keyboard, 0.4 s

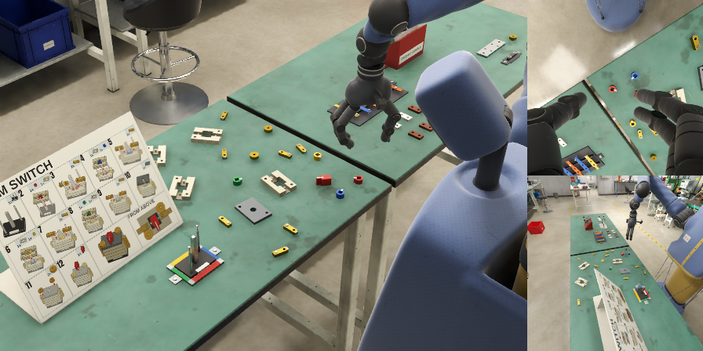R 244 1075 1521, 0 100 -1, -98 0 -22, 74, tips 0 -56 177, 15 41 171, -15 41 171. Base. Camera 1236, 0 62 79, 100 0 0

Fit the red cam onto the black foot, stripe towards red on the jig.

> d5 f78 w21 e2 x28 thumb 0 15 -15 index 0 -7 -4 middle 0 -7 -4
